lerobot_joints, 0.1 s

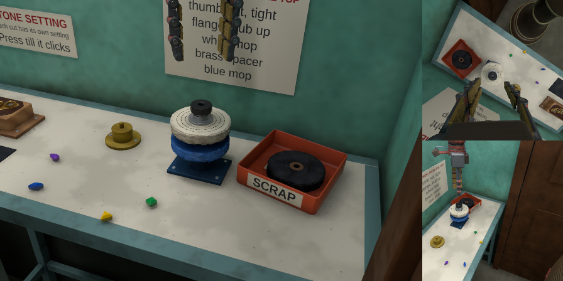R joints -5 30 17 69 0 62 132, 729 60 228, 1 1 -100, -79 61 0, 59. Torso joints 263. Camera 292 -268 424, 68 48 -55, 59 -81 3
{"j1.pos": -4.7, "j2.pos": 29.9, "j3.pos": 17.5, "j4.pos": 69.5, "j5.pos": 0.4, "j6.pos": 62.5, "j7.pos": 132.1, "grip.pos": 44, "t1.pos": 263.2}

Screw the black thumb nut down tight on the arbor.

{"done": true}
